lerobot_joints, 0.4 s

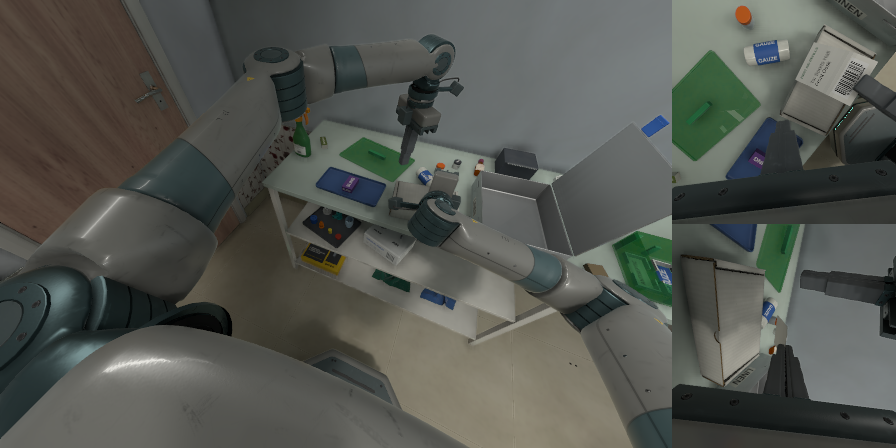R joints 60 20 -76 122 -7 -103 -17, 680 -41 855, 94 -6 -34, 34 4 94, 0. L joints 96 14 -93 64 95 -91 1, 739 76 854, 0 0 -100, -75 -66 0, 0. Torso joints 550. Base. Camera 125 31 1268, 57 25 -78, 41 -91 0
{"right_j1.pos": 59.6, "right_j2.pos": 19.8, "right_j3.pos": -76.1, "right_j4.pos": 121.7, "right_j5.pos": -6.8, "right_j6.pos": -103.0, "right_j7.pos": -16.7, "right_grip.pos": 0, "left_j1.pos": 95.8, "left_j2.pos": 14.2, "left_j3.pos": -92.9, "left_j4.pos": 64.2, "left_j5.pos": 95.4, "left_j6.pos": -90.8, "left_j7.pos": 1.4, "left_grip.pos": 0, "t1.pos": 549.5, "forward.pos": 0.0, "left.pos": 0.0, "turn_left.pos": 0.0}

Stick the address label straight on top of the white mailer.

{"right_j1.pos": 59.2, "right_j2.pos": 17.8, "right_j3.pos": -76.9, "right_j4.pos": 122.6, "right_j5.pos": -7.8, "right_j6.pos": -105.5, "right_j7.pos": -16.8, "right_grip.pos": 0, "left_j1.pos": 95.8, "left_j2.pos": 14.2, "left_j3.pos": -92.9, "left_j4.pos": 64.2, "left_j5.pos": 95.4, "left_j6.pos": -90.7, "left_j7.pos": 1.4, "left_grip.pos": 0, "t1.pos": 549.5, "forward.pos": 0.0, "left.pos": 0.0, "turn_left.pos": 0.0}
